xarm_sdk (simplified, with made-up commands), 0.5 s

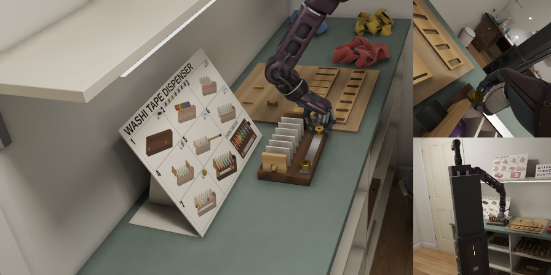R 123 -448 45, 2 4 -100, -77 64 0, 19, tips 12 23 104, 20 55 105, 5 54 105, -8 34 51, -18 33 46. Base. Camera 847 486 785, -33 -78 -53, -87 47 -14
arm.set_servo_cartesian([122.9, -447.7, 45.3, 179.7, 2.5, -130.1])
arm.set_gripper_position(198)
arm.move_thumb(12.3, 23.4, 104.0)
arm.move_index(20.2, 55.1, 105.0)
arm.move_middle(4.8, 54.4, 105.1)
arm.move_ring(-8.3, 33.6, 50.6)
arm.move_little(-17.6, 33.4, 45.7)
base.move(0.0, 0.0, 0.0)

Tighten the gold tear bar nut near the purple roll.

arm.set_servo_cartesian([121.9, -446.8, 45.2, 180.4, 2.7, -195.6])
arm.set_gripper_position(40)
arm.move_thumb(14.7, 36.7, 100.1)
arm.move_index(19.0, 48.9, 103.2)
arm.move_middle(4.6, 49.2, 103.1)
arm.move_ring(-8.2, 34.6, 47.2)
arm.move_little(-17.9, 34.8, 43.7)
base.move(-0.1, 0.1, 0.0)
